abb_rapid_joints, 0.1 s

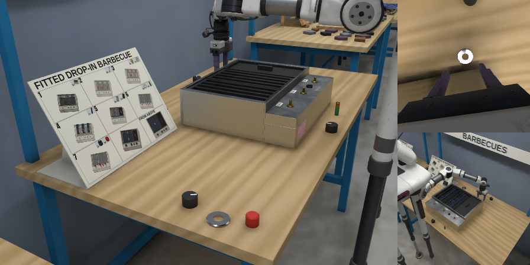R joints -7 93 106 70 81 77 -61, 799 -279 98, -1 0 -100, -1 -100 0, 69. Torso joints 670. Base. Camera 84 1170 543, 45 -79 -42, -87 -49 -2
MoveAbsJ [-7.4,93.3,105.7,70.4,81.2,76.5,-60.6], vmax, fine, tool0;
g_MoveTo 68.9;
Set_torso [669.7];
Set_base [0.0,0.0,0.0];

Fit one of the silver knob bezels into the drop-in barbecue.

MoveAbsJ [-6.3,91.3,106.8,68.3,82.5,74.7,-60.1], vmax, fine, tool0;
Set_base [0.1,-0.1,0.0];
